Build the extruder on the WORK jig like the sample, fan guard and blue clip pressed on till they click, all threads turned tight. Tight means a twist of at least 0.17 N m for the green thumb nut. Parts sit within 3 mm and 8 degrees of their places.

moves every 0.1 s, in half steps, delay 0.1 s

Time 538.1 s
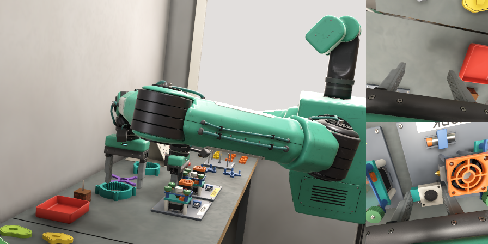C509 R507619621501600501475501403053e559566696 L471594551500600500403500525080e496530462

R502506500
R500510500
R500510500
R502510499
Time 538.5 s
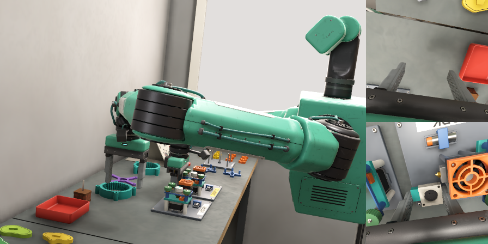C509 R507621621501600501475501403053e559567696 L471594551500600500403500525080e496530462

R502510499
R502508499
R502504500
hold
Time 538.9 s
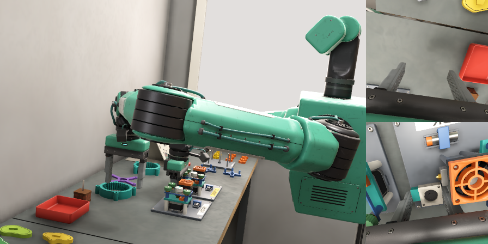C509 R507623621501600501475501403053e559568696 L471594551500600500403500525080e496530462

hold
R502498499500500500510
R502498499500500500505
hold
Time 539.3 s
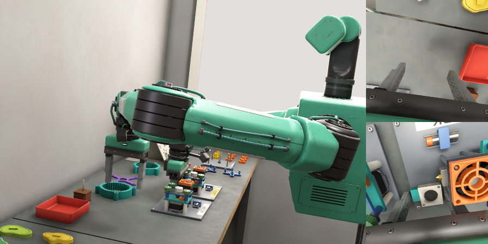C509 R507623621501600501475501403063e559568696 L471594551500600500403500525080e496530462

hold
hold
R502482500
R502456500500500502510
R504428501
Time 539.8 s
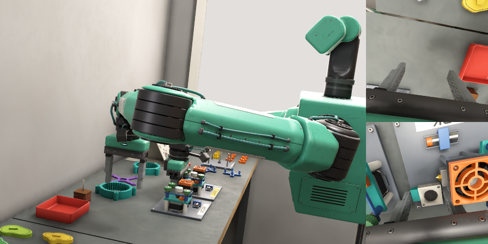C509 R508622621501600501475501403058e559567696 L471594551500600500403500525080e496530462

R505408503500500500500
R506396510
R509392516
R514392526
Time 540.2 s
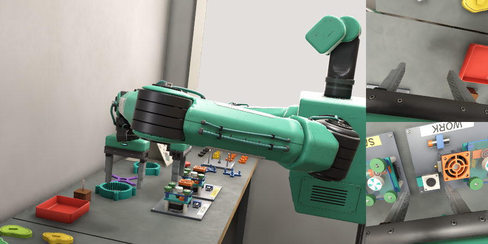C509 R508604622500600501475501403068e558559698 L471594551500600500403500525080e496530462

R522396536e522432521
R529404554e544424533
R537416570e564438542
R545440589e587452549
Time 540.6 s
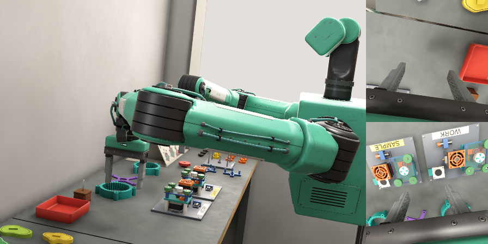C509 R512582630500600500475501403068e564545703 L471594551500600500403500525080e496531462

R552468602e605478553
R545502589e593502542
R530540558
R514550528
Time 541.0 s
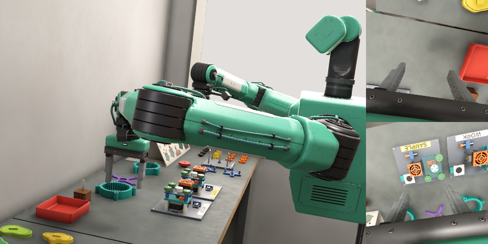C509 R522575649500600500475500403068e585540713 L471594552500600500403500525080e496530462

R504538507
R502520499
R502506499500500500500
hold
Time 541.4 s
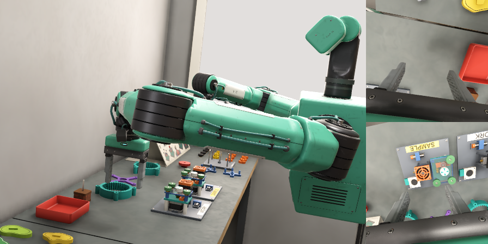C509 R524583653501600500475500403068e589543715 L471594552500600500403500525080e496530462

R500498498
hold
hold
hold
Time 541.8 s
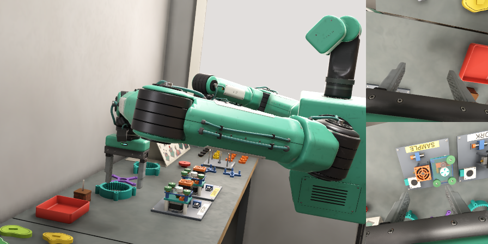C509 R523583653501600500475500403068e590543715 L471594552500600500403500525080e496530462

R501498496
hold
hold
hold
hold
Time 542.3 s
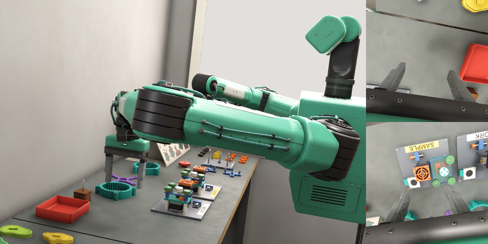C509 R523583652501600500475500403068e589543715 L471594552500600500403500525080e496530462

hold
hold
hold
hold
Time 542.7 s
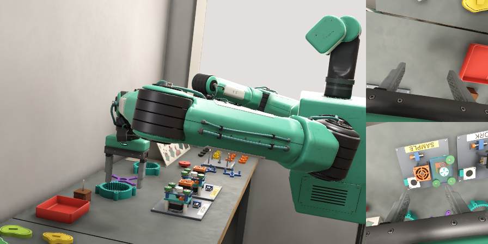C509 R523583652501600500475500403068e589543715 L471594552500600500403500525080e496530462

hold
hold
hold
hold
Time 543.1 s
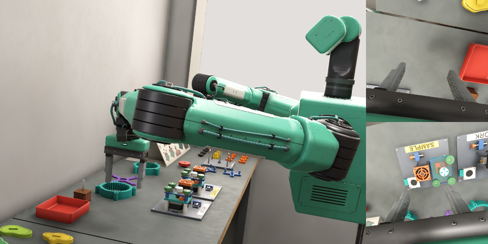C509 R523583652501600500475500403068e589543715 L471594552500600500403500525080e496530462

done
